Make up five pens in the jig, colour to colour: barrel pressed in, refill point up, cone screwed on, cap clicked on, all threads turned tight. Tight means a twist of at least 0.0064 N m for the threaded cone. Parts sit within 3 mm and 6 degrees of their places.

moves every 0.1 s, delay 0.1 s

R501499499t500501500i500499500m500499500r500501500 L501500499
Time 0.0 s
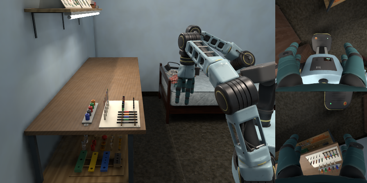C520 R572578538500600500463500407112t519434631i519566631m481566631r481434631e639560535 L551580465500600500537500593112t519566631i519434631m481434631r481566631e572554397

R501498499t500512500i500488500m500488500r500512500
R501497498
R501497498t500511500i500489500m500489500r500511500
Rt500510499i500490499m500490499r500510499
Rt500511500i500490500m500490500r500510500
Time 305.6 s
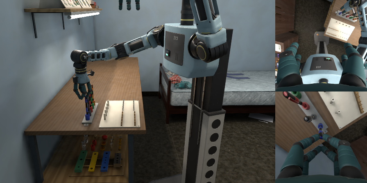C520 R427611537501600500582499443004t519490630i519510631m481505630r481495630e476560595 L492494500500600500468500595112t519566631i519434631m481434631r481566631e552468462

R501510500
hold
hold
R500508500
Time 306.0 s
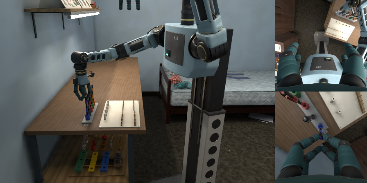C520 R427612536500600500582500443004t519490630i519510631m481505630r481495630e476560594 L493494500500600500468500595112t519566631i519434631m481434631r481566631e552468462

hold
hold
hold
R502501501t500512495i500480490m500483491r500517491
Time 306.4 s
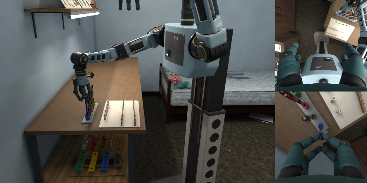C520 R426612536501600500582500443005t519490630i519511631m481505630r481495630e476560594 L492494500500600500468500595112t519566631i519434631m481434631r481566631e552468462

R502498501t500504498i500493497m500494497r500506497
R501495500t500499500i500501500m500501500r500499500
R501492500t500497500i500503500m500503500r500497500
R501483500t500495500i500505500m500505500r500495500
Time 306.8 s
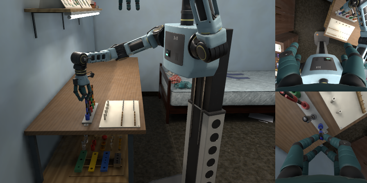C520 R426612537501600500582500443008t519488630i519512631m481507630r481493630e476560595 L492494500500600500468500595112t519566631i519434631m481434631r481566631e552468462

R504472501t500482500i500517499m500519500r500481500
R513462507t500485501i500515500m500519501r500481501
R525457515t500490501i500511500
R539460525m500508500r500492500
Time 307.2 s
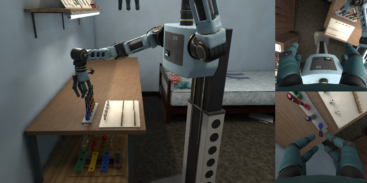C520 R428604537500600500582500443037t519473631i519526631m481522631r481478631e476557598 L492494500500600500468500595112t519566631i519434631m481434631r481566631e553468462

R550465533r500496500e514487550
R557472537m500502500e519485555
R558475538
R551481532501500499500
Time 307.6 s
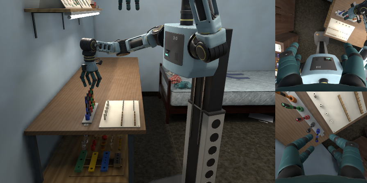C520 R442593547499600499582500443039t519472631i519528631m481527631r481472631e481553614 L492494500500600500468500595112t519566631i519434631m481434631r481566631e553468462

R540485525
R526491515
hold
hold
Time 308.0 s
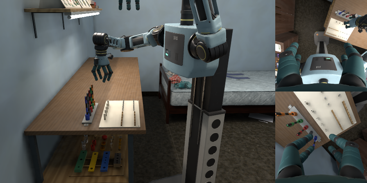C520 R453589555499600500582501443039t519472631i519528631m481528631r481472631e485551622 L492494500500600500468500595112t519566631i519434631m481434631r481566631e552468462

hold
hold
R502499500
hold
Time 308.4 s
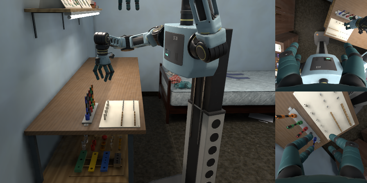C520 R454589555500600500582500443039t519472631i519528631m481528631r481472631e485550623 L492494500500600500468500595112t519566631i519434631m481434631r481566631e552468462

hold
hold
hold
hold
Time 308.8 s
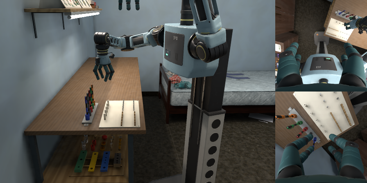C520 R454589555500600500582500443039t519472631i519528631m481528631r481472631e485550623 L492494500500600500468500595112t519566631i519434631m481434631r481566631e552468462

hold
hold
hold
hold
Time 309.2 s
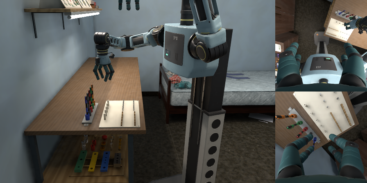C520 R454589555500600500582500443039t519472631i519528631m481528631r481472631e485550623 L492494500500600500468500595112t519566631i519434631m481434631r481566631e552468462

done
